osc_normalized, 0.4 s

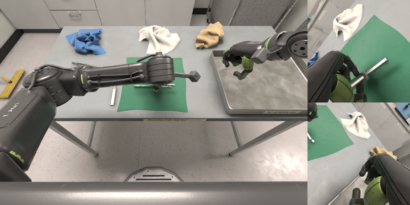R 456 -269 942, 1 0 -100, 91 42 1, 16, tips 17 25 106, 17 69 108, 6 43 74, -10 41 66, -21 40 59. L 461 -7 857, 1 15 -99, -100 1 -1, 7, tips 17 -31 107, 18 -62 108, 6 -45 63, -10 -43 56, -22 -42 51. Base. Head 0 58. Camera 91 -3 1325, 53 0 -85, 0 -100 0

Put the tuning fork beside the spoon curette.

[0.000, 0.000, 0.000, 0.000, 0.000, 0.000, 0.66, 0.000, 0.000, 0.000, 0.000, 0.000, 0.000, 0.000, 0.000, 0.000, 0.000, 0.000, 0.000, 0.000, 0.000, 0.000, -0.004, -0.021, -0.014, -0.004, 0.001, 0.009, 1.00, 0.000, 0.000, 0.000, 0.000, 0.000, 0.000, 0.000, 0.000, 0.000, 0.000, 0.000, 0.000, 0.000, 0.000, 0.000, 0.000, 0.000, 0.000, 0.000, 0.000]
